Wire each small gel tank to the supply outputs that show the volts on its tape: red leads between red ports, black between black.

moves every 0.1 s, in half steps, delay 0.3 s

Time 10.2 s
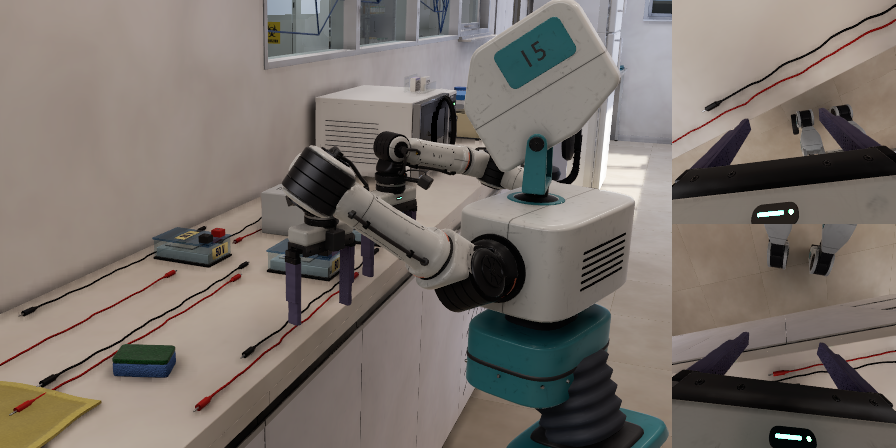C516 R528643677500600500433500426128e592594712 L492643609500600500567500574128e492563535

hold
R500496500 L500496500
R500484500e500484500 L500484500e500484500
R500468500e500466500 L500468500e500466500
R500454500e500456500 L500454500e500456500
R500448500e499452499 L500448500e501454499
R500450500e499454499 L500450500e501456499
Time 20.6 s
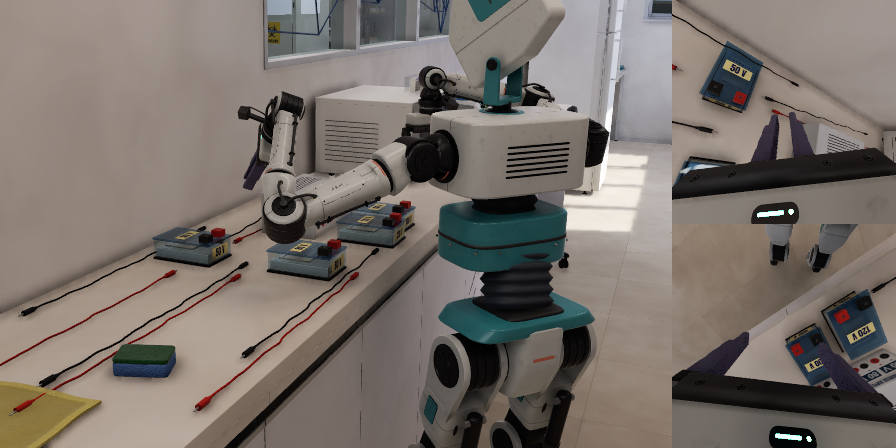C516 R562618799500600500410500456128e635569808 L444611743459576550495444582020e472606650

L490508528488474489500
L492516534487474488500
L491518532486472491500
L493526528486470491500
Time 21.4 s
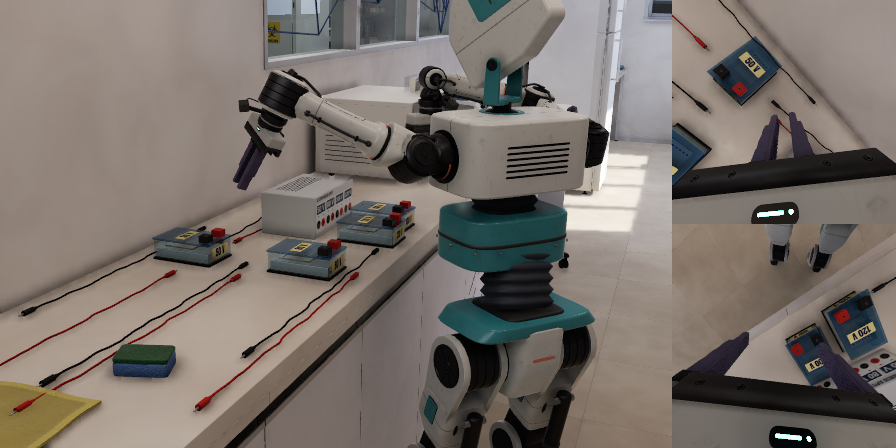C516 R562618799500600500410500456128e635569808 L437616755455589513453464581020e471547672

L495546507485468489500
L495546507484468490500
L495546507484468490500
L497544508486470491500
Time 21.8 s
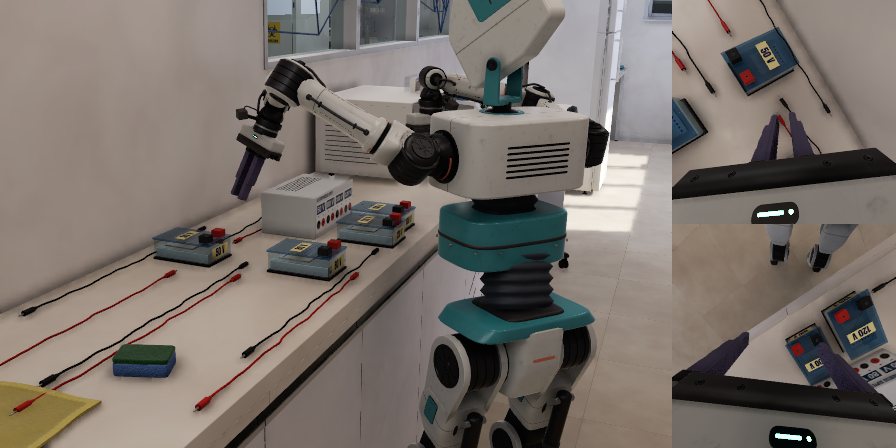C516 R562618799500600500410500456128e635569808 L436625758463592492432479570020e473544692

L497542505486472491500
L496534504489476494500
L498524504493482495500e502542533
L500512500
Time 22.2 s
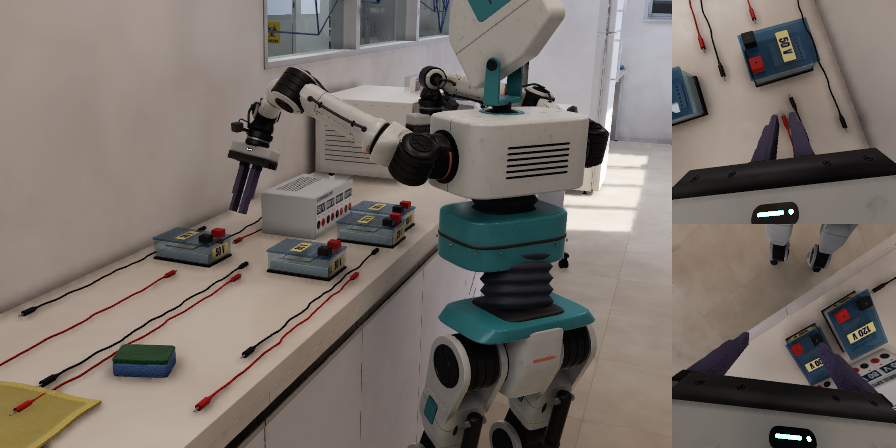C516 R562618799500600500410500456128e635569808 L436635760475593472415493553020e475551710

L500504497499498499500
L499500499
hold
hold
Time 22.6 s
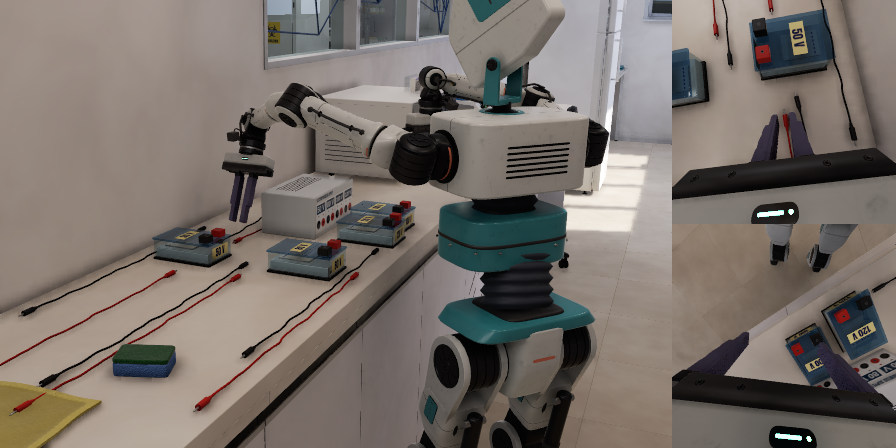C516 R562618799500600500410500456128e635569808 L435641760483592464409500541020e476560718

hold
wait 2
L500508503503504500500
L500520506504512499500
L501528504504518496500
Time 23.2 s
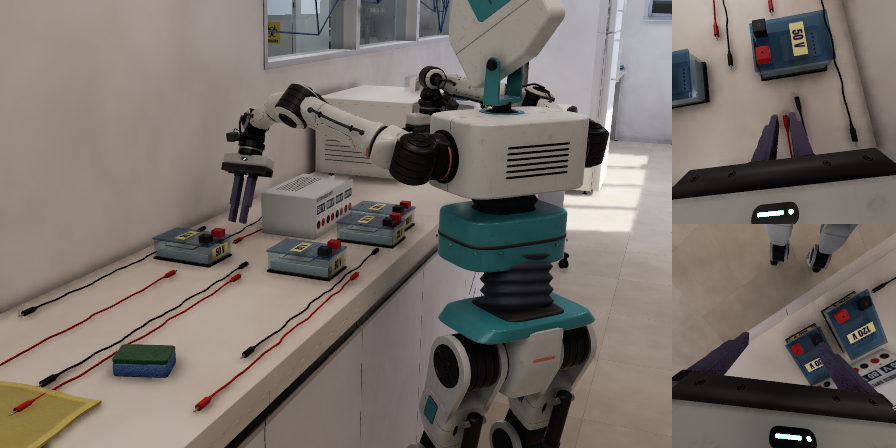C516 R562618799500600500410500456128e635569808 L435641760484592463409500541020e476560719

L501534504506520495500
L500534503506516498500
L500532503504510499500e497502497
L501534501e506498510
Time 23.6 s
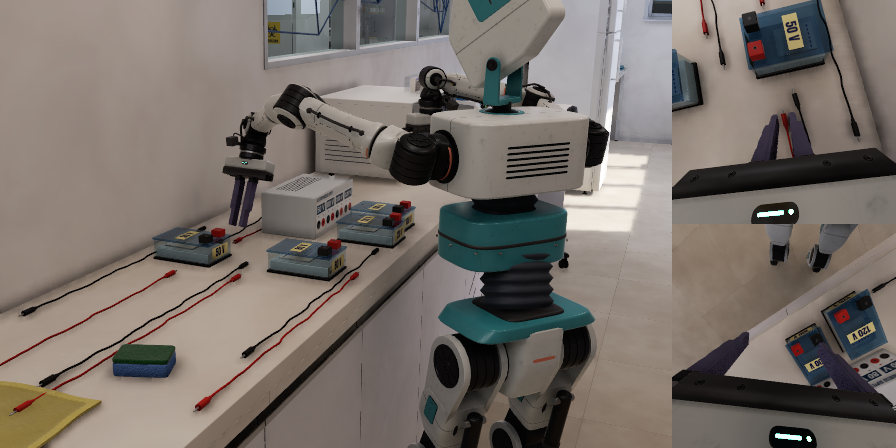C516 R562618799500600500410500456128e635569808 L435645761482593467412500548020e475560717

L501532501e512496519
L500520500e508498512
Le504498504
L499506501500500500480
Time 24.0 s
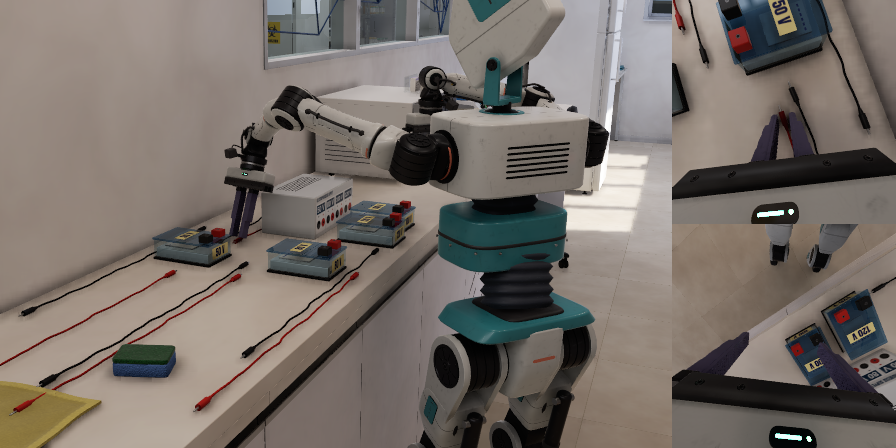C516 R562618799500600500410500456128e635569808 L435652762481594471417500555020e475561716

hold
hold
hold
hold
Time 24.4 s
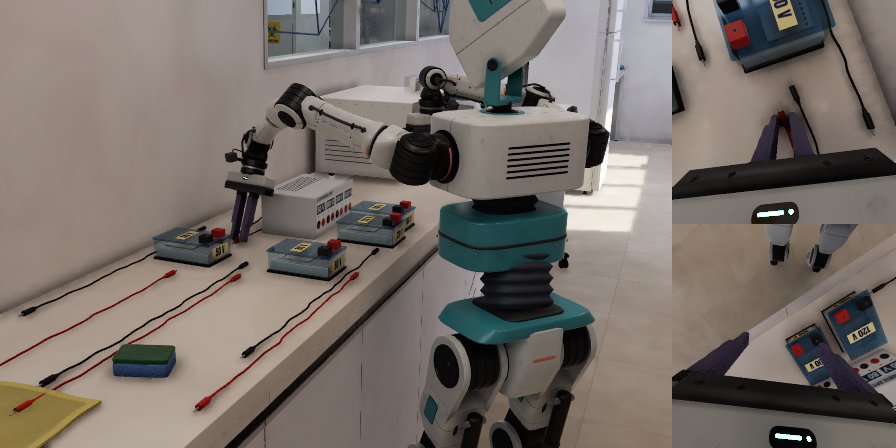C516 R562618799500600500410500456128e635569808 L435654762481594471417500555020e476560718

L497506500
hold
hold
hold
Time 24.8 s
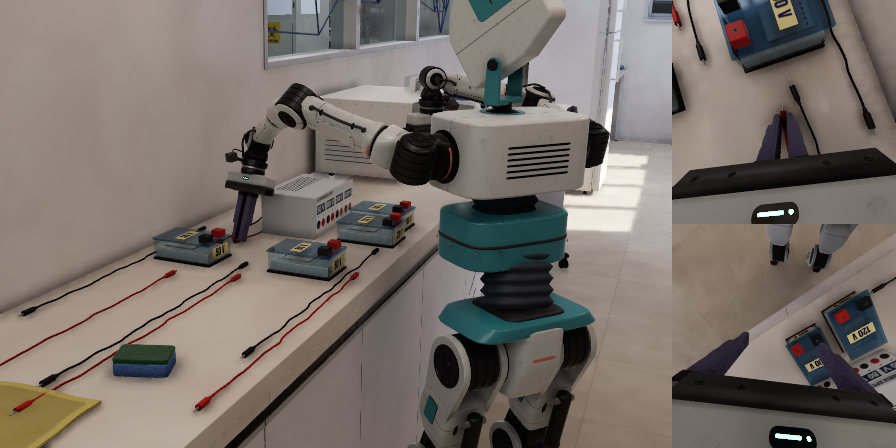C516 R563618799500600500410500456128e635569808 L436654762481594471417500555010e476560718

hold
R518502508503502500500e523488501 L497492497
R539502517504504502500e548480503 L499476493503500503500e491486478
R562502522505506503500e571488504 L505452490502500506500e489476464
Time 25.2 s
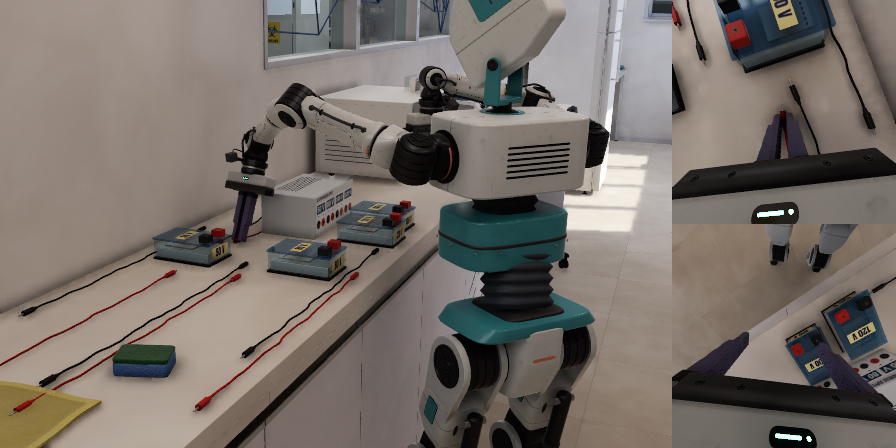C516 R563618799500600500410500456128e635569808 L436654762481594471417500555010e476560718

R579504526507508502500 L508436491502500506500
R589506531508510503500 L514428495502502506500
R593506533508510503500 L521424497501502507500e506460471
R596506533510510502500 L527422503502500509500e505468472
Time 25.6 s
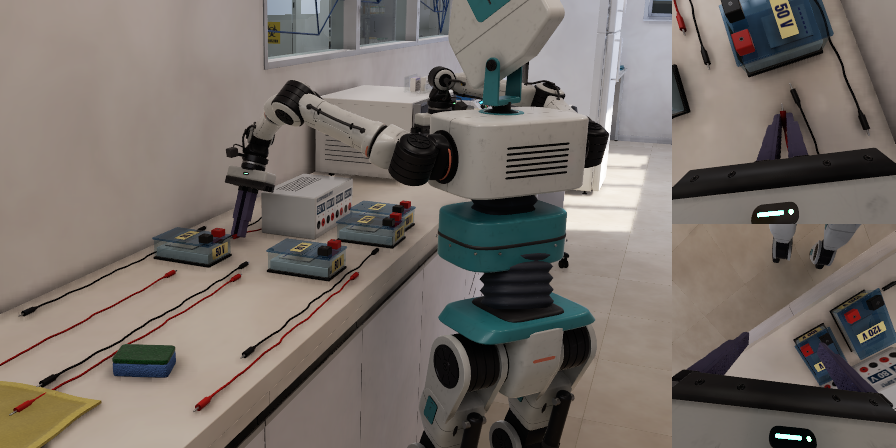C516 R570619802499600503409500459128e644566809 L436649760479594473417497555010e475557714

R594506534510510502500 L531424508504500507500e508468479
R594506534508510501500 L532426509502500506500e512468487
R594506534508510501500 L532426509501500507500e508478488
R594506534510510502500 L532424509502500509500e510478491
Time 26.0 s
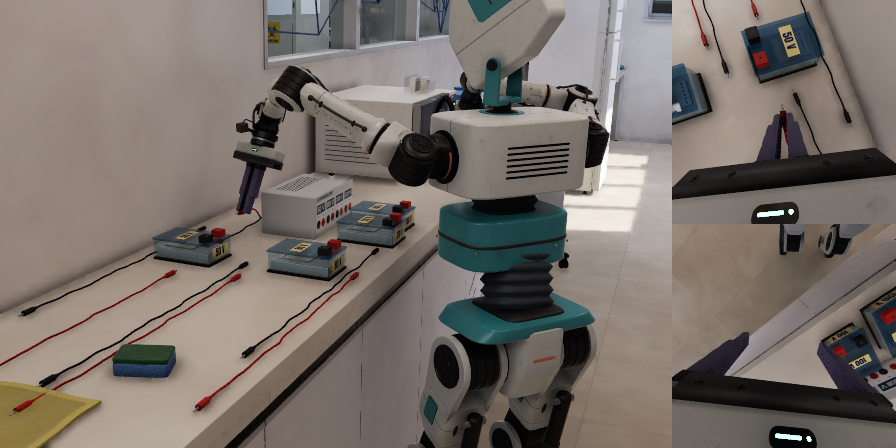C516 R591620809496599510406500466128e666569807 L440632760473593475418491556010e475548707

R593506533510510502500 L532426509502500509500
R590506532510510502500 L532430509502500506500
R583504531508510501500 L528440507501500504500
R567504524506508500500 L519454507501502504500
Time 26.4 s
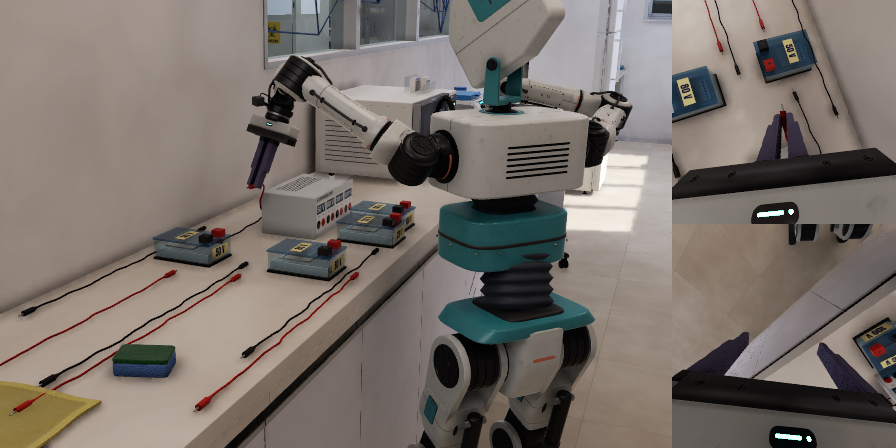C516 R612621817495598518404500473128e688573799 L447615762467592477419485556010e478542703

R547504517506506500500 L514468504
R525502510 L507482502501500501500
R507500502
hold
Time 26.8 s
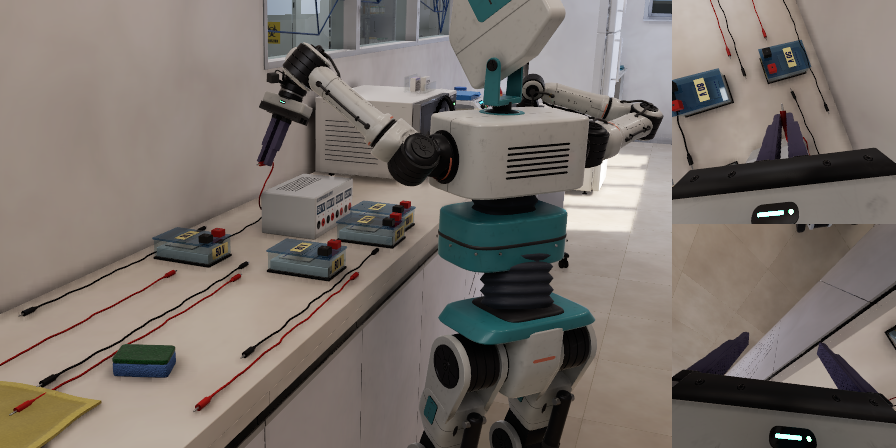C516 R629622823495597524402500480128e703577788 L453602764463591479420480556010e482536703

hold
hold
B500500505
B500500514
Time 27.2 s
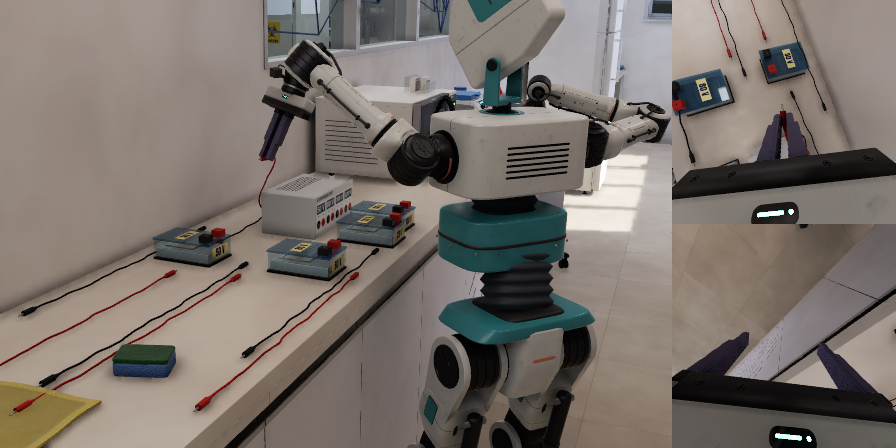C516 R633623824495597526402500481128e705578785 L454600764463590480420479556010e483535703

B500500524
L499500499 B500500533
R499500501 L500500497 B500500542
L500500497 B500500550
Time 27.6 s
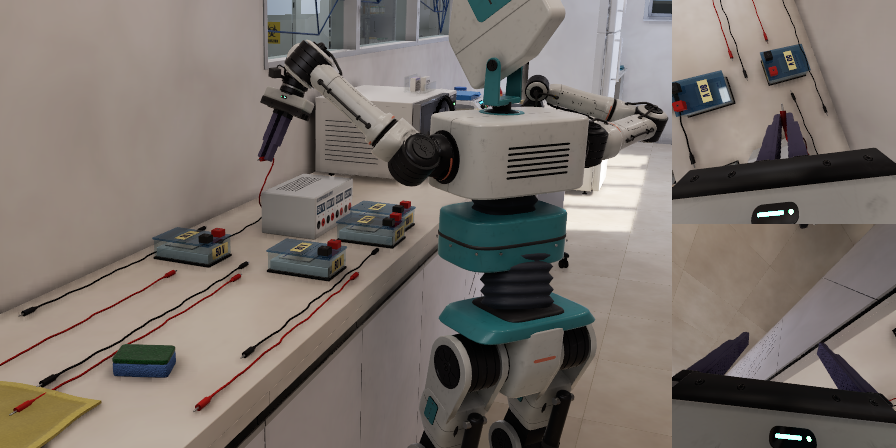C516 R630623824495597526402500479128e703578787 L453600761463590479419479555010e483535701

R497500500 B500500558
L499500499 B500500564
R499500499500498500500 L499500499 B500500569
B500500573
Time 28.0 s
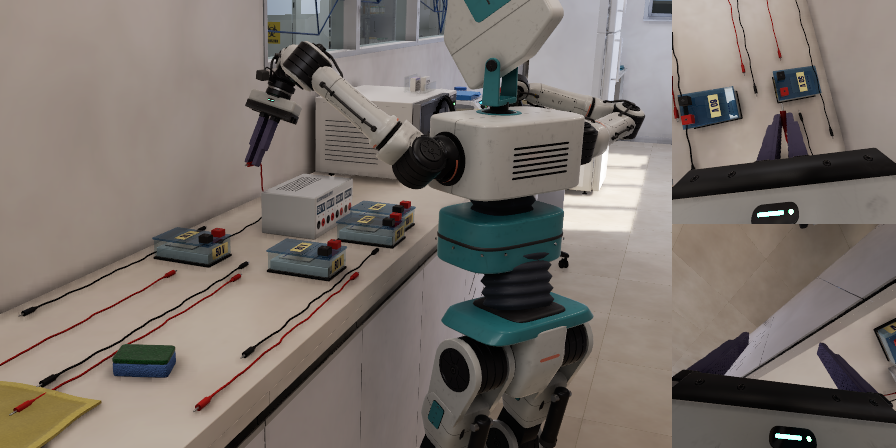C516 R614623827492597525406500467128e691578800 L446600742466590475413479544010e483535686

B500500577
B500500579
L500500497 B500500579
B500500578
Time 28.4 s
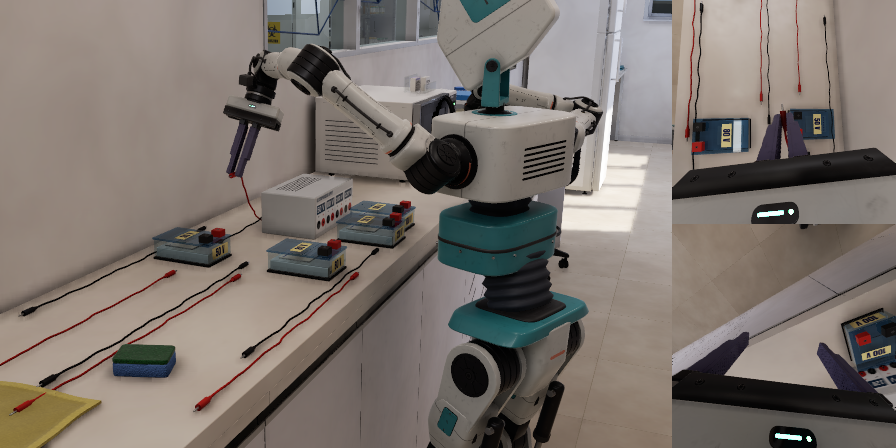C516 R585623827487597522415500447128e667578817 L439600709472591468405479525010e487535661

B500500577
B500500574
B500500569
L500500503 B500500563
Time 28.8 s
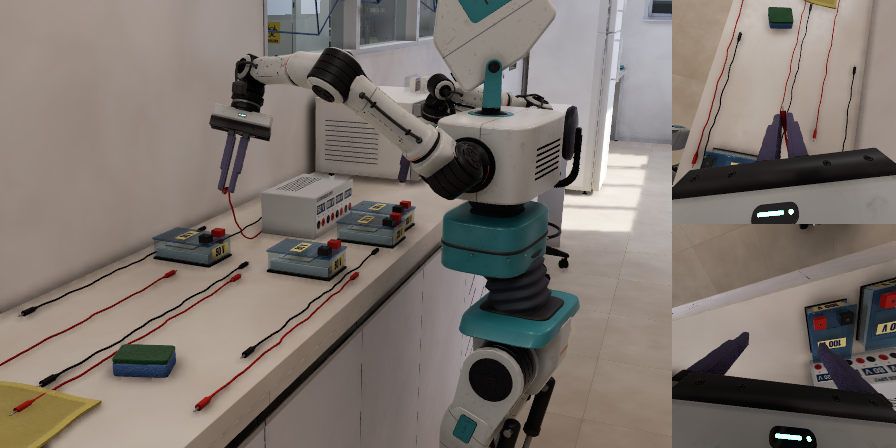C516 R554623820482597518430500428128e635578829 L440600669480591462402479501010e499535635

B500500557
B500500550
B500500541
R501500501 B500500532
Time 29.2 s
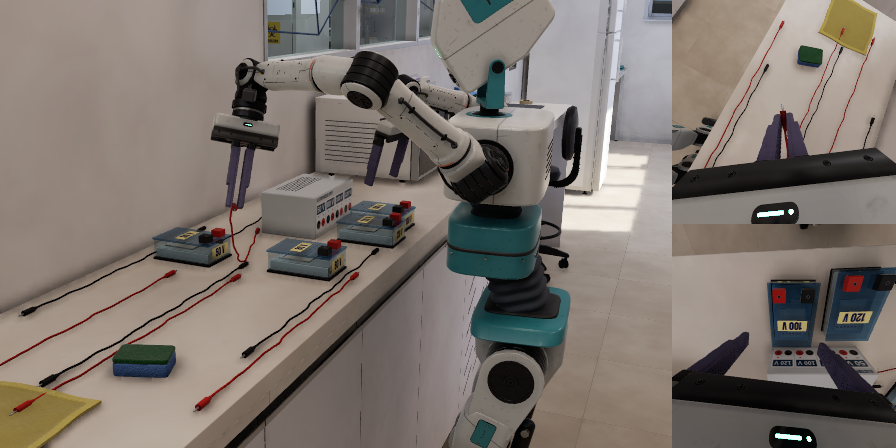C516 R528623807478597514447500415128e606578834 L450600636489591459404479480010e514535615

L500498503 B500500523
R501500501 B500500514
R501500501500502500500 L500500503
L499500501
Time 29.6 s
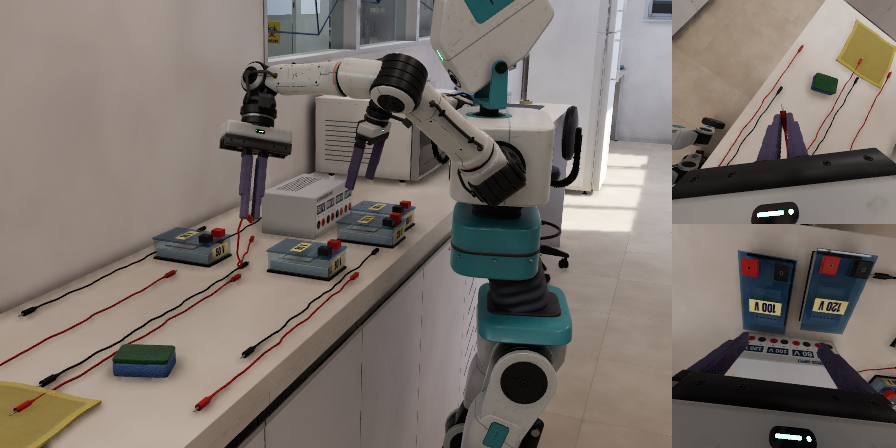C516 R514623797477597511459500409128e588578834 L459600617494591458408479468010e526535604

hold
L500500500
hold
hold
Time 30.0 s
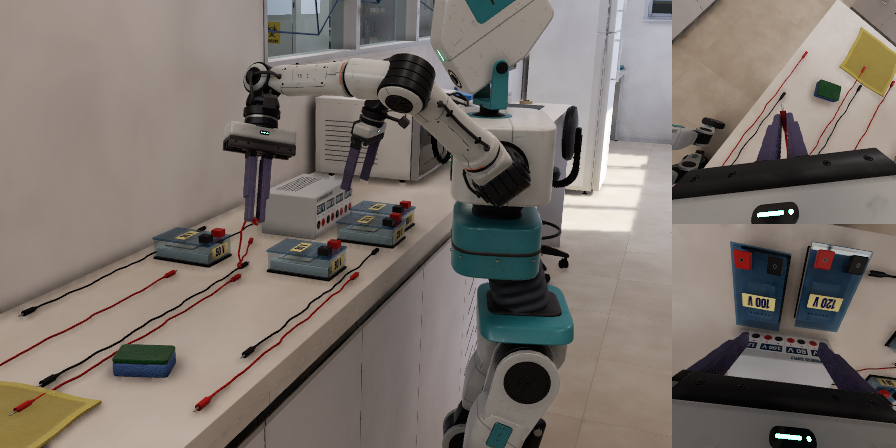C516 R512623795476597511460500408128e584578833 L461600614496590458408479466010e528535603

R491516502
R481534506
R471550507
R468558507500498500500
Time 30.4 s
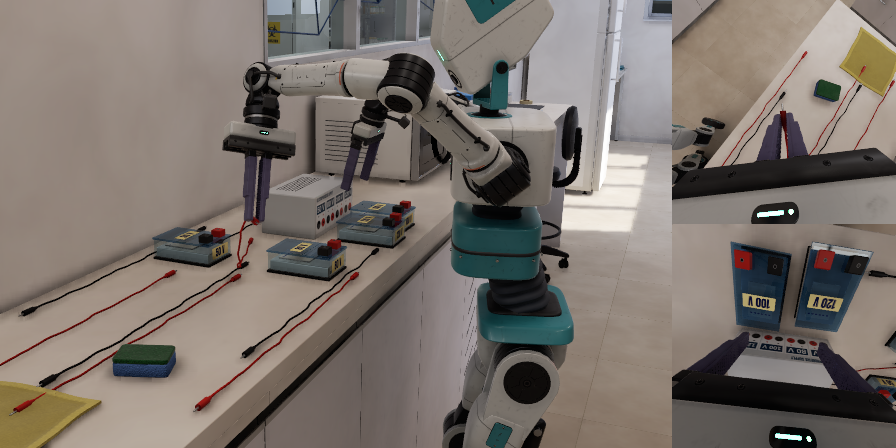C516 R512623795476597511460500408128e584578833 L461600614496590458408479466010e527535603

R470548508
R474532510
R475518508
R478510509
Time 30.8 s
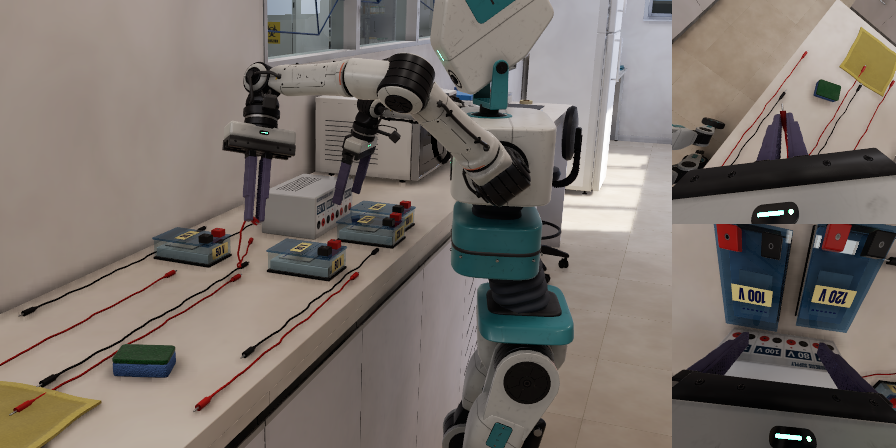C516 R505634797477597510461500408128e582580833 L461600614496590458408479466010e528535603

R478504509
R474500513
R464498516
R455498518
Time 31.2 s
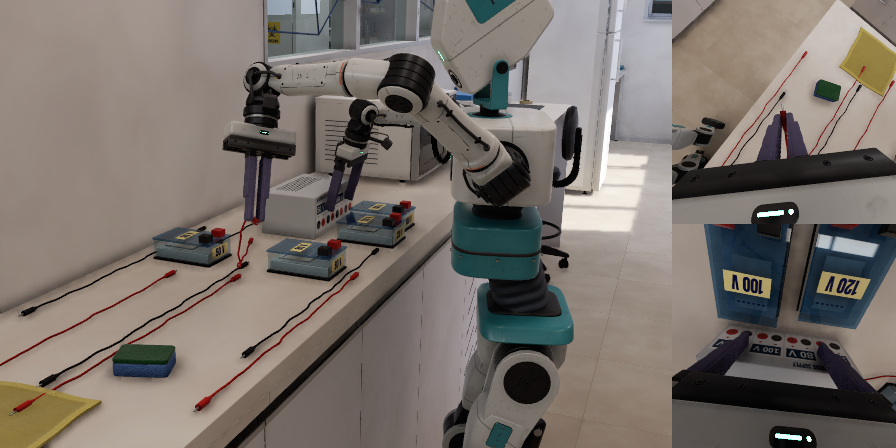C516 R501638798478597510461501408128e579581832 L461600614496590458408479466010e528535603

R449496521
R450496522
R468502515
R488514505
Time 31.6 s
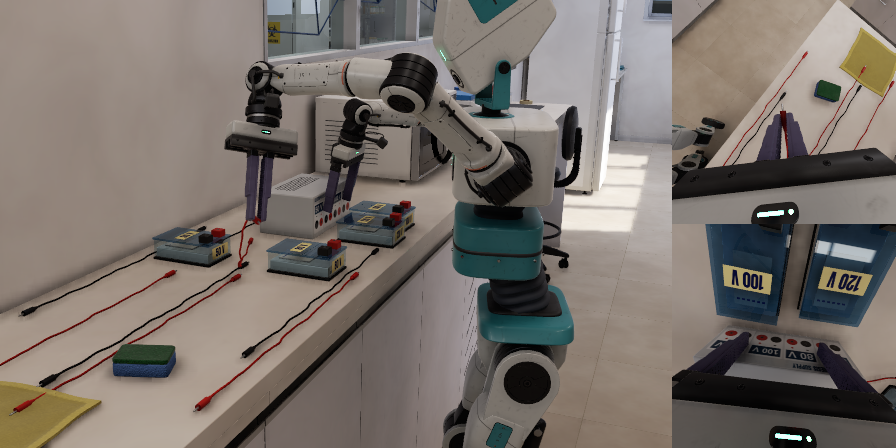C516 R499639799481598509462501408128e576581832 L461599613495591458408479466010e528535603

R504526499
R514530495
R525522492
R528510489
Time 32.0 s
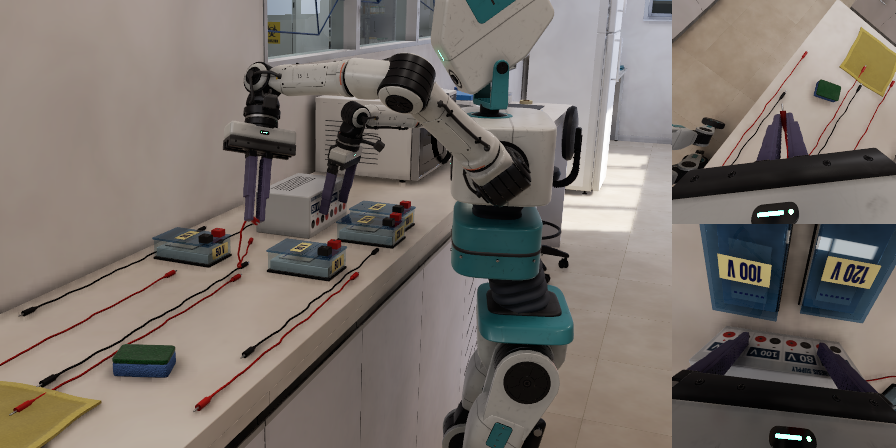C516 R497641800478597510462501408128e576582832 L461600614496590458408479466010e528535603

R526502487
R525500489
R526500490
R535502488
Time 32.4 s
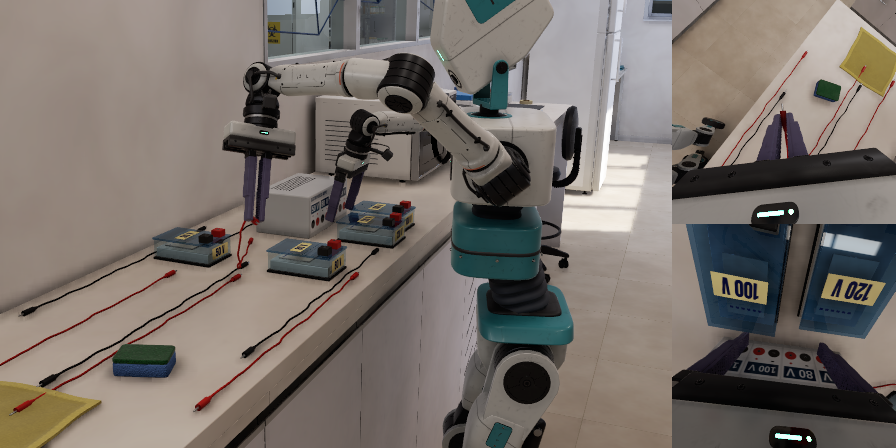C516 R502645798476597511461500408128e580583833 L461600614496590458408479466010e527535603

R538502485
R533500486
R520492493
R507482496
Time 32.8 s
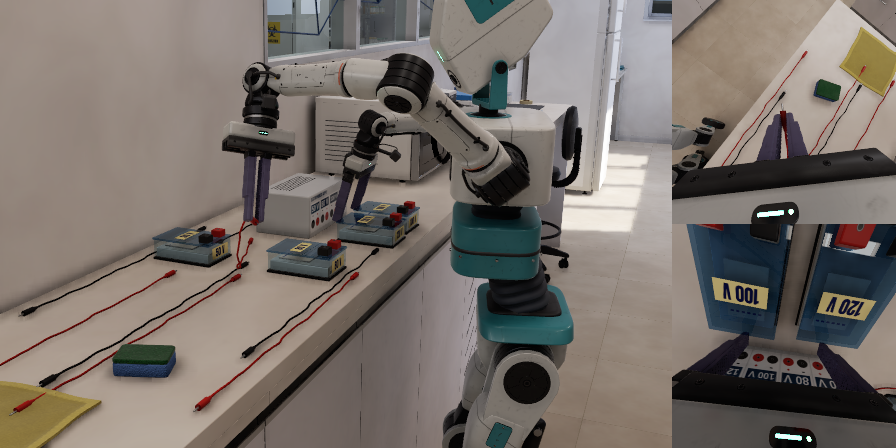C516 R507645796475596510462500407128e584583833 L460600614496590458408480466010e527535603

R500464500
R496454501
R496460501
R499470501
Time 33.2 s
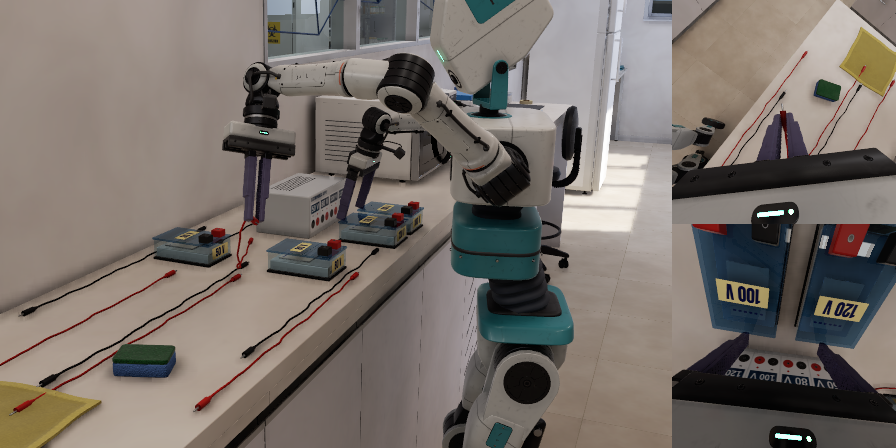C516 R509642795476596510461500408128e585583834 L461600614496590458408479466010e527535603

R499480501
hold
R500498500
Re501492499
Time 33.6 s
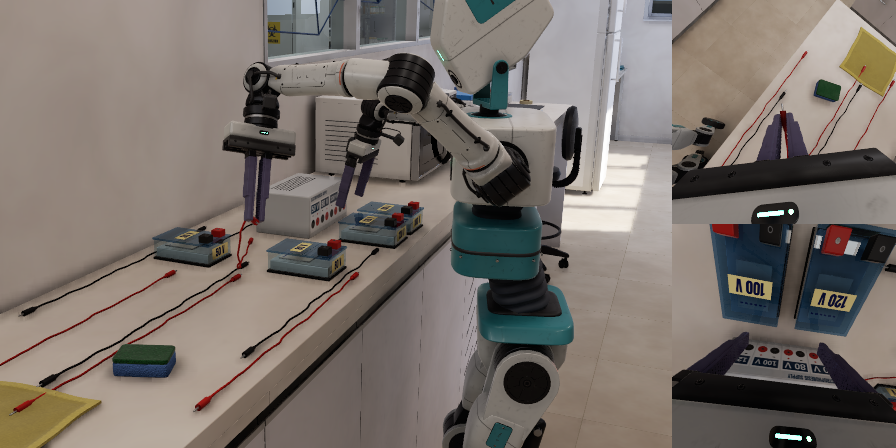C516 R509634795476597510461500408128e584581833 L461600614496590458408479466010e528535603

hold
hold
hold
R483508507
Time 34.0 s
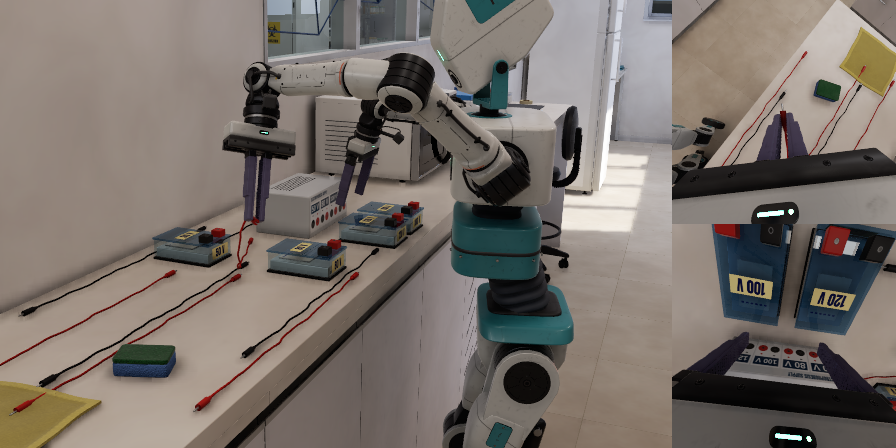C516 R508633795476597511461500408128e583580833 L461600614496590458408479466010e528535603

R467516514
R459520517
R458520519
R465516515
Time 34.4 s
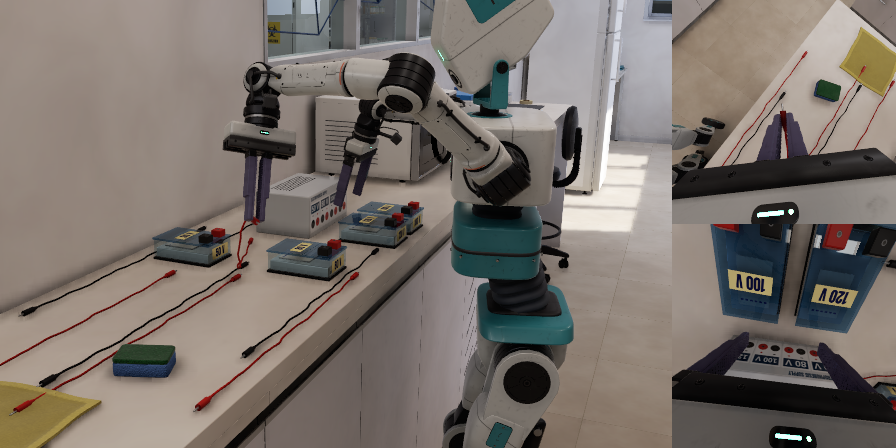C516 R506634796476597510461500408128e583580833 L461600614496590458408479466010e527535603

R475508511
R478504509
R477502510
R469498514
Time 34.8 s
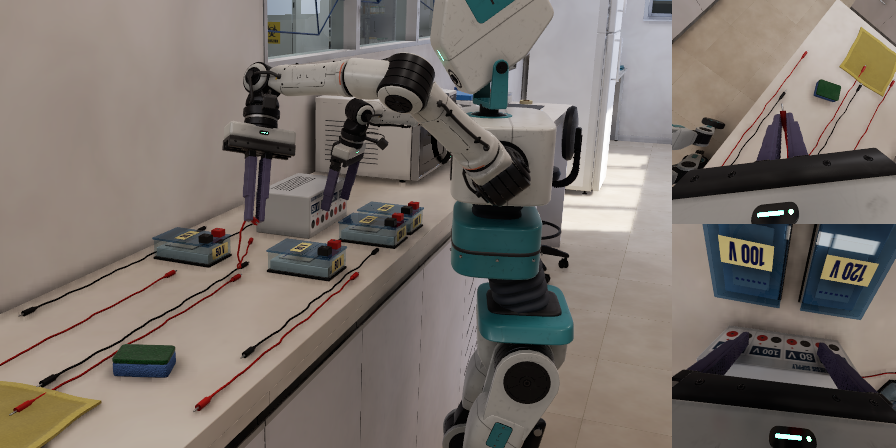C516 R498638800477597510461500408128e578581832 L461600614496590458408479466010e528535603

R462498517
R464496516
hold
hold
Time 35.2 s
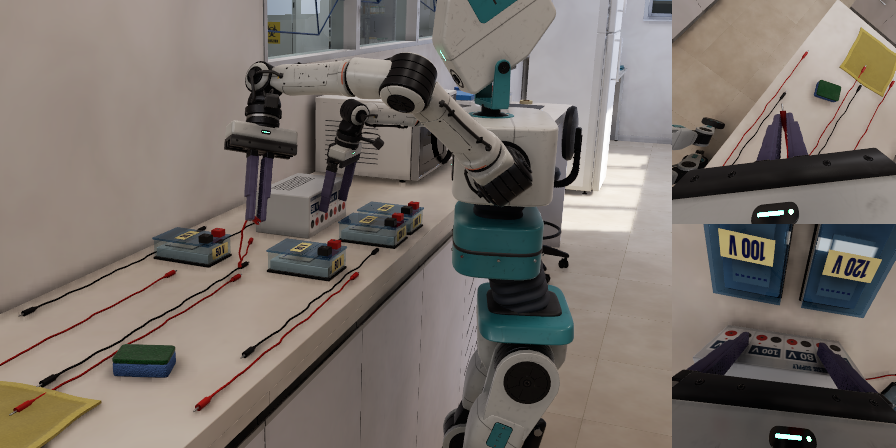C516 R497639800480598509462501408128e575581831 L461599613495590458408479466010e528535603

hold
hold
hold
L494502502
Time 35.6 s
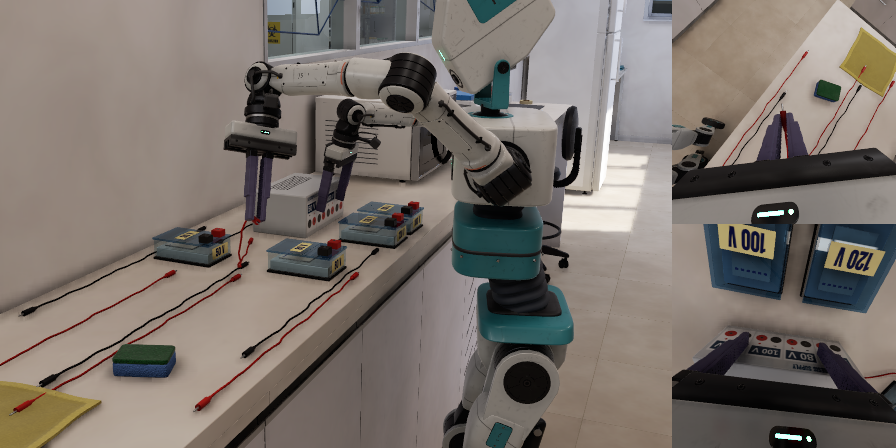C516 R495639801480598509462501408128e574582831 L461600614495590458408479466010e528535603

L493504504
hold
hold
hold
R477496510
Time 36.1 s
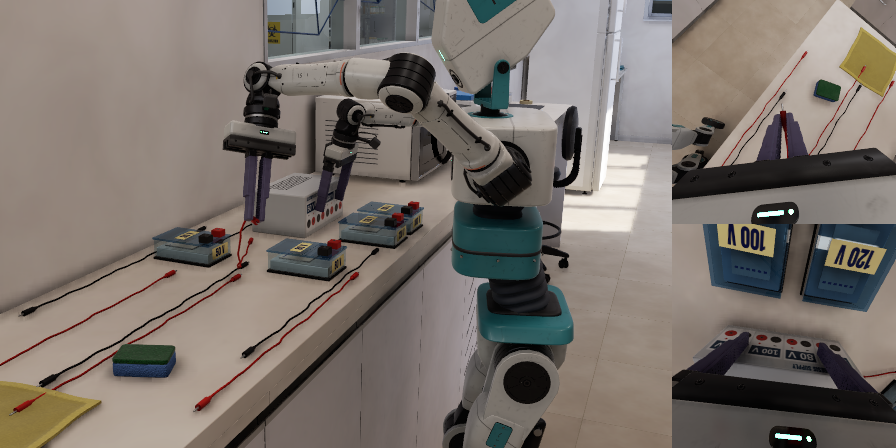C516 R495639801479597509462501408128e574582831 L461600614495590458408479466010e527535603

R471498512
R471496512
hold
hold
R480496510
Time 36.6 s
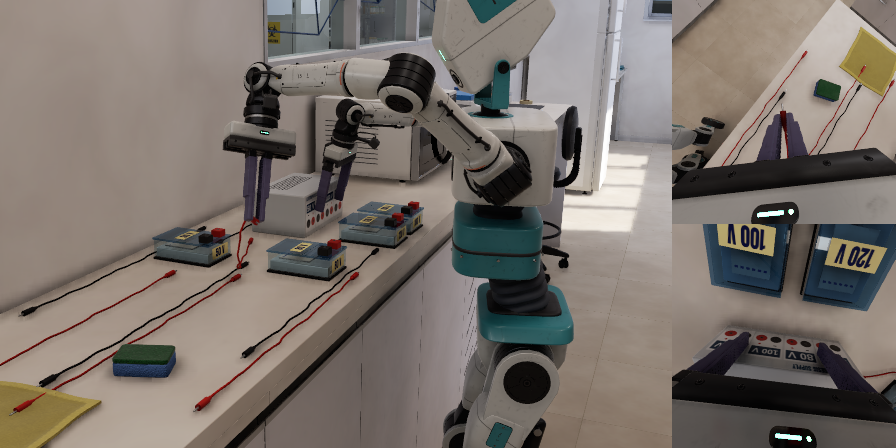C516 R494639801480598509462501408128e573582831 L461600614495590458408479466010e527535604

hold
R487494506
R500482500
R516468491501500507460
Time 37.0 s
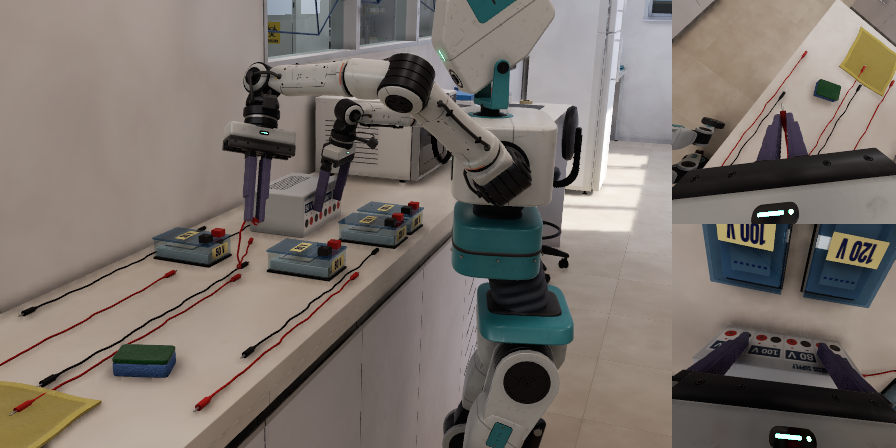C516 R493639802479597509461501408128e572582831 L460600614495590458408479466010e527535603

R533454477500500503460
R535438464501502501460
R520426450501500501460
R499428442500504500460e456466483
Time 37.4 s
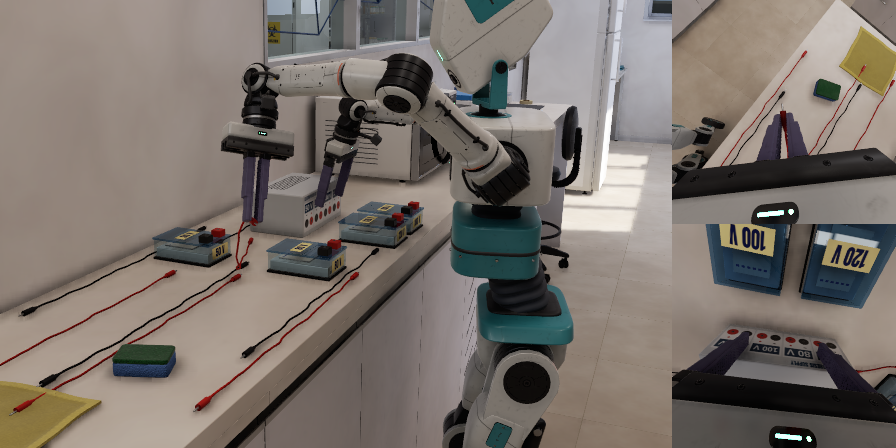C516 R495635800477597510462500408126e575581831 L460600614496590458408480466010e527535603

R468450440503518503460
R441474443507528505460
R424492444507532505460
R417498445507532505460
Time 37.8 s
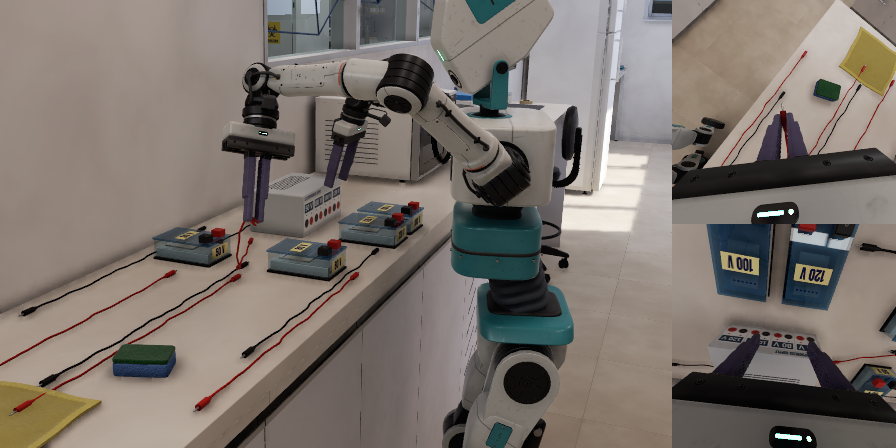C516 R498619789475596511458500409088e571576830 L460600614496590458408479466010e527535604

R415500447507532507475
R415500447507532507500
R415504447507532507500e425472409
R415510449508534509500e436468404
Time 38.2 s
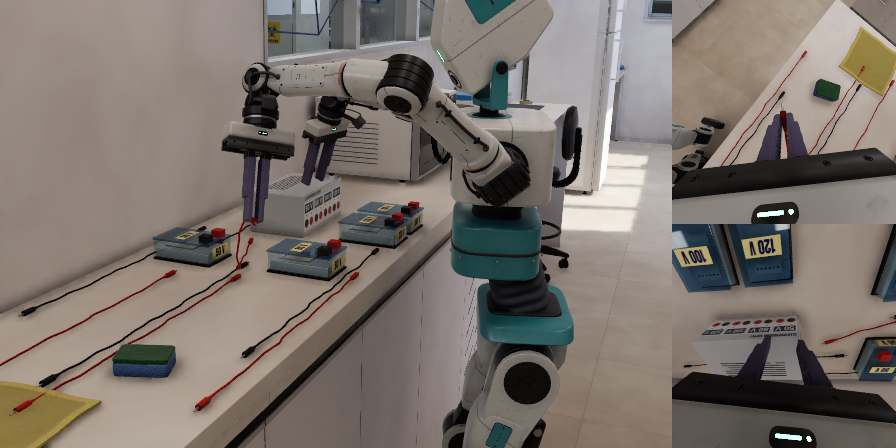C516 R481617777477595523438503422048e549571817 L460600614496590458408479466010e527535604

R418516455508534509500e441490400
R426528464508534509500
R434546473508534509500
R442558482508532509500
